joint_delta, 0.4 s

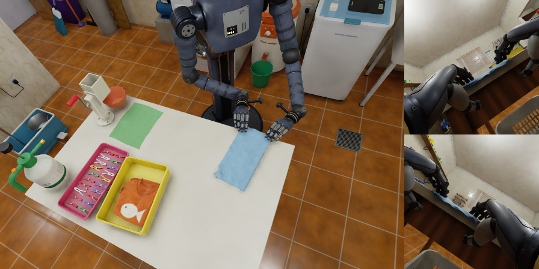R joints -7 6 -47 87 -104 -77 105, 445 -111 859, 78 -40 -47, 42 -21 88, 58, tips 15 11 124, 21 83 126, 4 84 125, -13 83 122, -27 85 109. L joints 19 13 -33 60 -41 53 59, 536 -22 860, 34 -81 -47, -19 43 -88, 58, tips 15 -11 124, 21 -83 125, 4 -83 126, -12 -84 121, -28 -85 109. Torso joints 775. Base. Camera 1020 -429 1879, -53 9 -84, 36 93 -12

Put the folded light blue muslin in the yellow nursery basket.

R508494494479480481519490t500505500i500495500m500494500r500495500l500494500 L499490512484514525483489t500494500i500505500m500505500r500505500l500504500 B500500500
